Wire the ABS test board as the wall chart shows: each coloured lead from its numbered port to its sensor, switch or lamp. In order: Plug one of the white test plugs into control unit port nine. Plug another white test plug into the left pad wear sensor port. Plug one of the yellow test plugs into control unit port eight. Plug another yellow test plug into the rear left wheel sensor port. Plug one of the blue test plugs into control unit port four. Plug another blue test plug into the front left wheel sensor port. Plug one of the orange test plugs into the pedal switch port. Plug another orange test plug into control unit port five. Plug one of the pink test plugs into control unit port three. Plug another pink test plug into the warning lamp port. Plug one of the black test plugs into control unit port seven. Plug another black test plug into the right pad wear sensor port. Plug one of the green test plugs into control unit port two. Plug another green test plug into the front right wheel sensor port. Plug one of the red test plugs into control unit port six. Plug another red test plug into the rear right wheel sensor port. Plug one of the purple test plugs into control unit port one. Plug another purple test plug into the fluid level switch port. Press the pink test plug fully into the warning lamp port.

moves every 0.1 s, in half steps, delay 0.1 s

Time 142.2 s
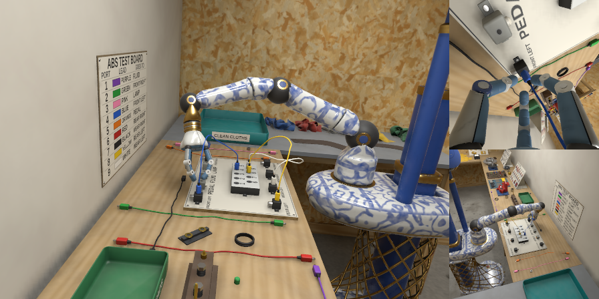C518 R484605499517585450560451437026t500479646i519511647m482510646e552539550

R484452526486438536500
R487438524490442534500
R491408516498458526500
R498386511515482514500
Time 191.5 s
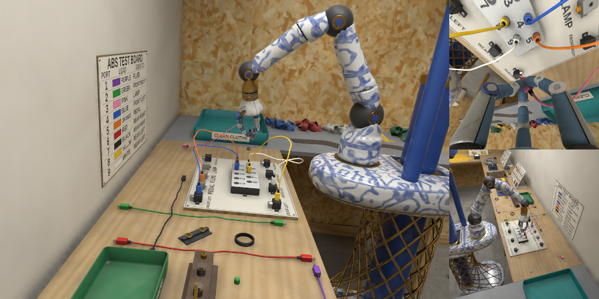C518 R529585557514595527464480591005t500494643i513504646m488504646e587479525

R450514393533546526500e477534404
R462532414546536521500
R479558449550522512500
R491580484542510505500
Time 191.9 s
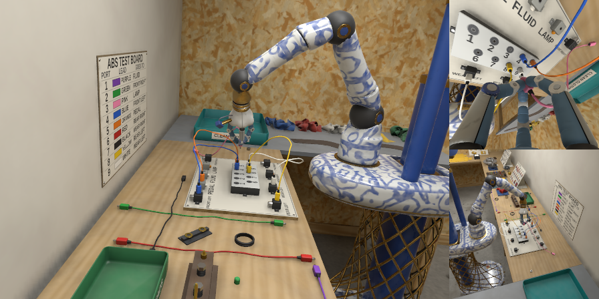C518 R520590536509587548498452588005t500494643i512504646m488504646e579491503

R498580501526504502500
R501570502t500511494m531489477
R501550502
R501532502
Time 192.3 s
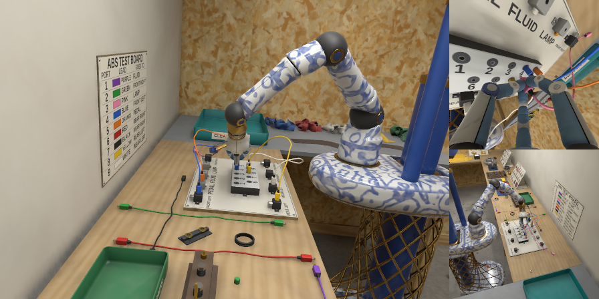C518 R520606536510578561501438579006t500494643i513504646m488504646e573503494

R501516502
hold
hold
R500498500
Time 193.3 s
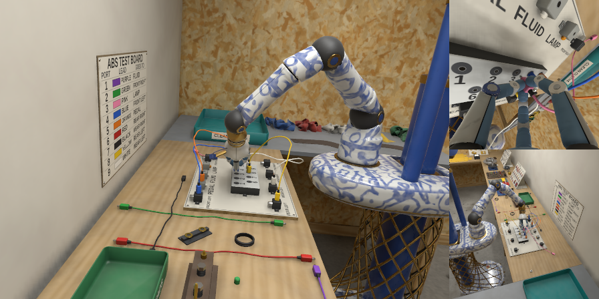C518 R520609536510579561501439579006t500494644i513504646m488505646e572503494

R506504501
R504508502498500501500
R500512500498500501500t500509494i467491476
R500512500
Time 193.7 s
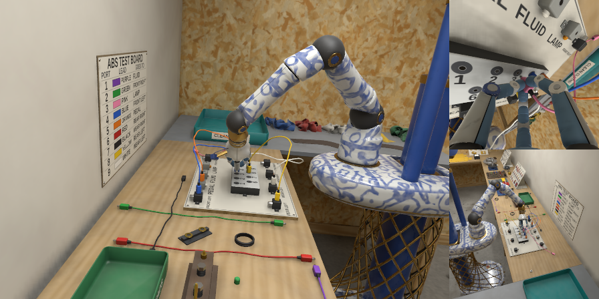C518 R520611536509580559502440580006t500494644i513504646m488505646e572503494

R500512500
R500516500
R500520500
R500524500t500508496m531490478
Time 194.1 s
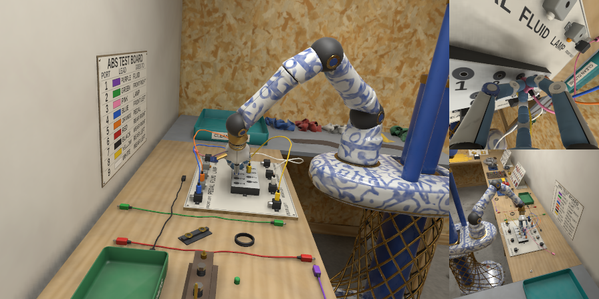C518 R520613536509580559502440580005t500494643i512505646m488505646e571505494

R498526501t500507497
R500520503m532490477
R501514504t500512492i473484480m528484480
R501506504
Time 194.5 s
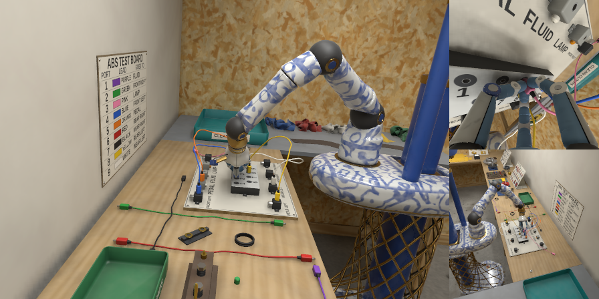C518 R520615535509580560502440580005t500496642i512508646m488508646e571506493

R501500504
R501500504
Rt500513491i472486480m528486480
R500502503
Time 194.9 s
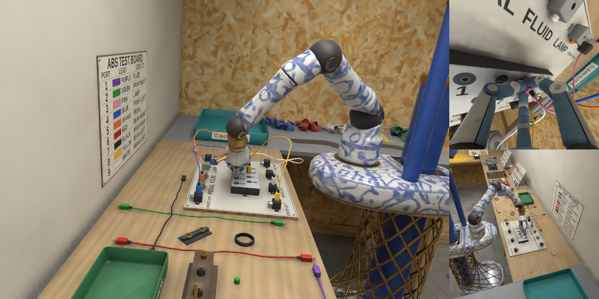C518 R520615535509580559502441580005t500495642i512505646m488505645e571506494

hold
hold
R500500500
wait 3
Rt500511493i477489485m523489485
Rt500504497i491496495m509496495
Rt500499500i501500500m499500500
Rt500499500
Rt500498500i501501500m499501500
Rt500498500i501501500m499501500
Rt500493501i504503500m496503500
Rt500490503i505504500m495504500
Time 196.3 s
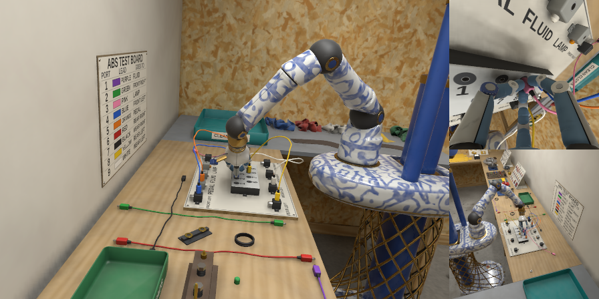C518 R520615535509580559502441580013t500491643i516507646m484507646e571506493

Rt500490503i503503500m497504500
Rt500493502
Rt500493502
Rt500492503
R500500500t500491503
R498486490t500490504
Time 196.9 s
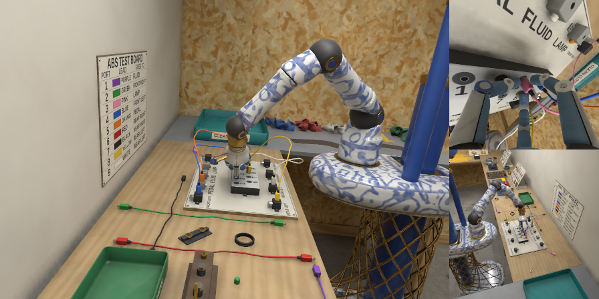C518 R520614536509580559502440580023t500484644i519510646m481511646e571505494

R497466475t500489504
R495442465
R494424460499498498500t500502499
R489406471497490485500t500505498
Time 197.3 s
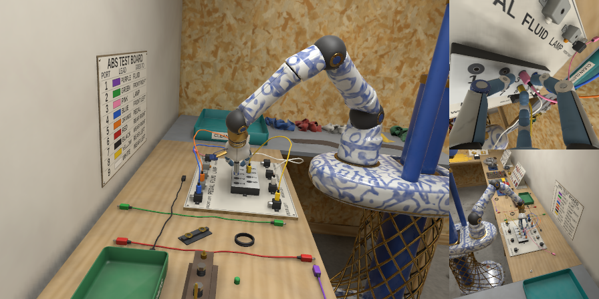C518 R519605530508580559502441581030t500473648i519510646m481511646e576500494

R482396488495480472500
R475410517490470458500
R475432542485460447500t500501500
R474448557481454445500
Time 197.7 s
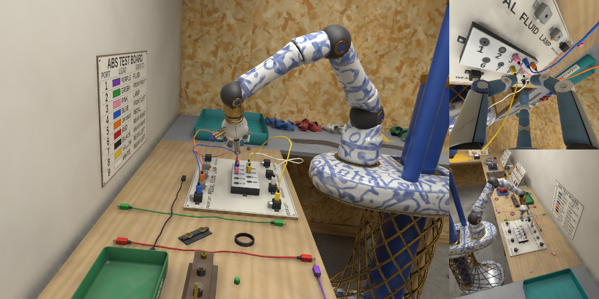C518 R515585529517581557474448581027t500478646i519510646m481511646e575495503

R471458564481450448500
R471472567482446454500
R470486569483442458500
R470494572484438463500
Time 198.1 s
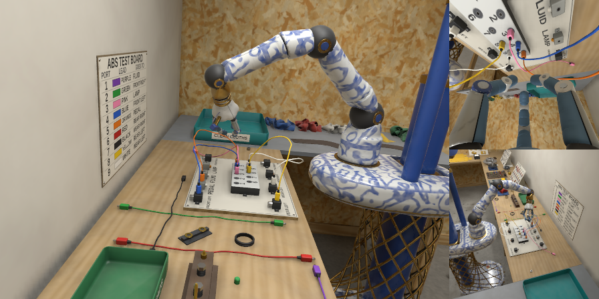C518 R509577543525580554429477567027t500479646i519510646m481511646e568496514

R468498573484436467500
R468498573486436469500
R470500572487434468500
R470500572489434466500
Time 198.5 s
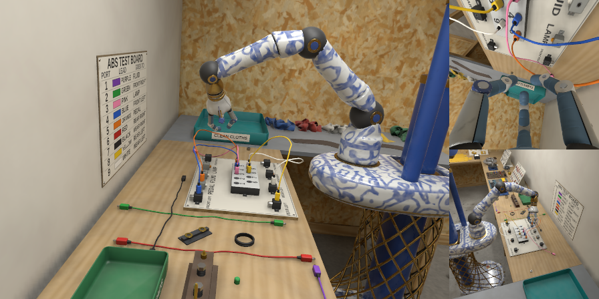C518 R502577559520581555404505527027t500479646i519510646m481511646e565497524

R470500572489436466500
R470500572490436465500
R470500572493434466500
R470500572493434466500
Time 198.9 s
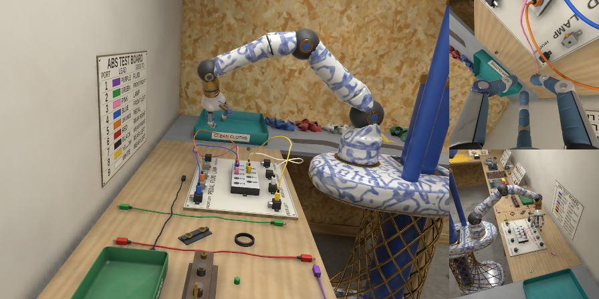C518 R495577575514581557408531478027t500479646i519510646m481511646e563499533

R470498572495436465500
R468500573497436463500
R467500572498434465500
R469500571498434465500
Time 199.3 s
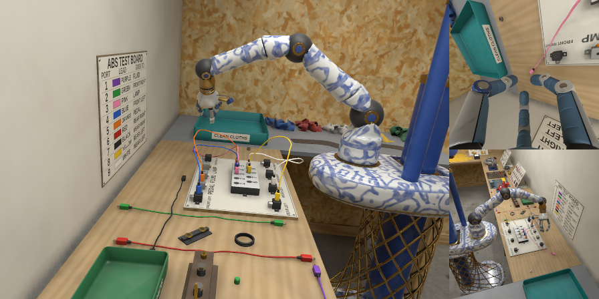C518 R488577591507580559440551438027t500479646i519510646m481511646e560503543

R473504570500436466500
R475522562505434469500
R479546551510432476500
R488578532519432485500
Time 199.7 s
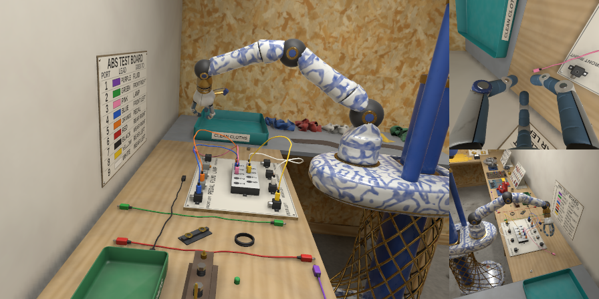C518 R482580605497579562490561422027t500479646i519510646m481511646e560506550

R496608515525434495500
R500616503522446500500
R500610503516462501500
R497594507511478502500
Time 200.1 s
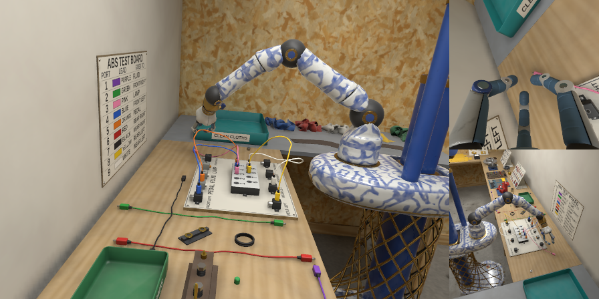C518 R480602609473569567526572436027t500479646i519510646m481511646e556510545

R496574508
R496550508
R497532507
R500516503
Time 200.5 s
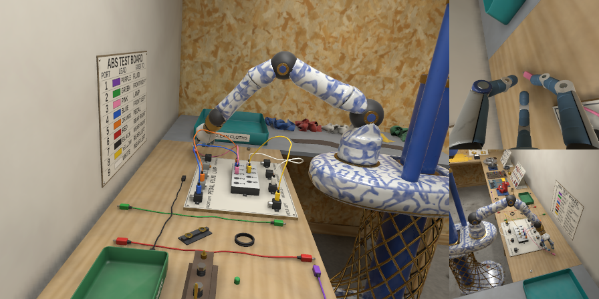C518 R479617611469567567529574440027t500479646i519510646m481511646e551519544

R500506500
hold
hold
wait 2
R498506504
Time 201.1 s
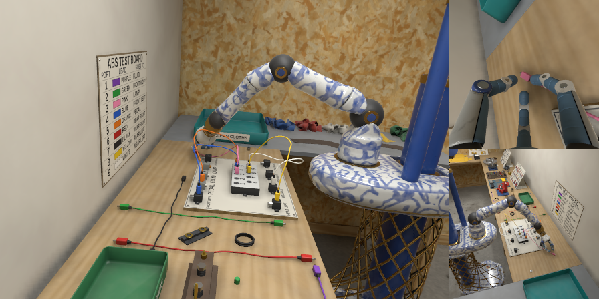C518 R479618611468567567529574440027t500479646i519510646m481511646e551519543

R494514509500498500500
R490520514
R488524518
R489524520498500501500
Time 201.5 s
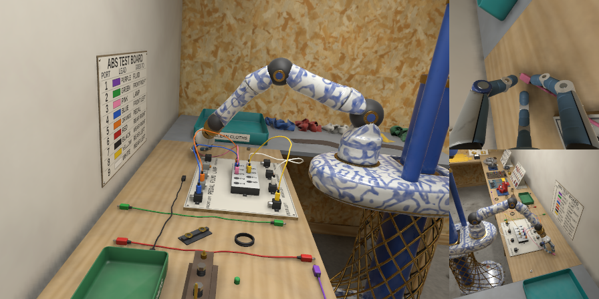C518 R477622614468567567529574440027t500479646i519510646m481511646e550524546

R491520518
R493512515
R495506511
Rm500500501
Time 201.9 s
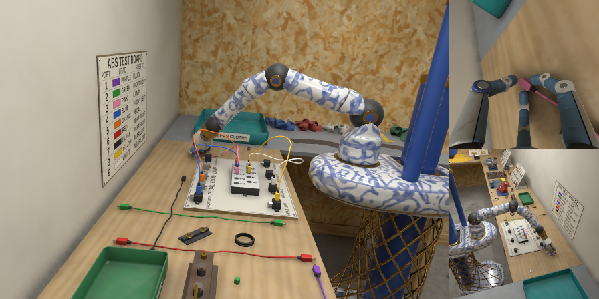C518 R475625617468567567529574439026t500479646i519510646m482510646e549528549

hold
R500502500
Ri499501501
Rt500502500i498500500m502500500
Rt500505500i496499500m504499500
Ri495499500
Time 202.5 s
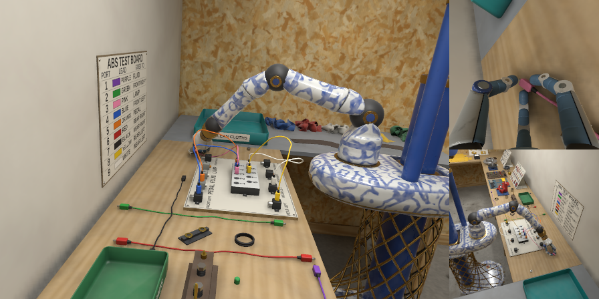C518 R475626617468567567529574439022t500481646i517509646m483509646e549528549

Rt500505500i496499500m504498500
Rt500505500i496498500m504498500
Rt500505500i500501500m500501500
Rt500505500
